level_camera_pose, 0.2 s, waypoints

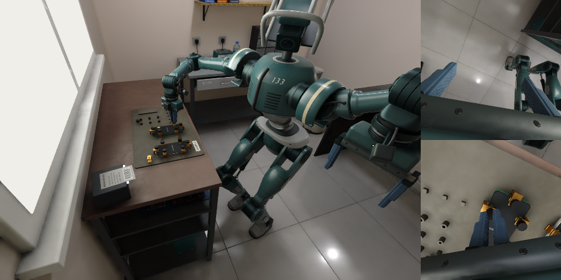R -173 592 909, 1 100 -1, 81 -2 -59, 9. L 330 331 288, 0 100 0, -54 0 84, 110. Base. Camera 649, 2 62 78, 100 -4 0
R457648477501600499581498441009 L583583322500600500446500584110 B500500500

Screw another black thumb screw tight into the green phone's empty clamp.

R457653478502600500575498434009 L582583322500600500446500584110
